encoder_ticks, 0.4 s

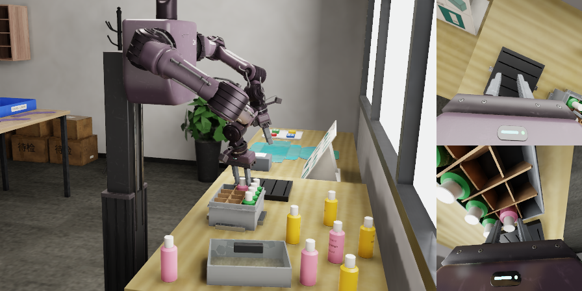R joints 65 16 -105 105 -53 -32 96, 315 79 114, 10 30 -95, -95 32 1, 35. L joints 96 93 -121 130 -57 -31 -42, 368 364 208, 32 10 -94, 33 -95 1, 35. Torso joints 930. Base. Camera 621 -1544 624, -23 95 -23, 97 24 2
2784,2231,853,3238,1443,1679,3135,35,3143,3101,673,3526,1403,1694,1572,35,930,0,0,2048

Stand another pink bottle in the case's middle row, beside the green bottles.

2809,2244,887,3277,1387,1693,3177,42,3143,3100,673,3526,1403,1694,1572,35,930,0,0,2048
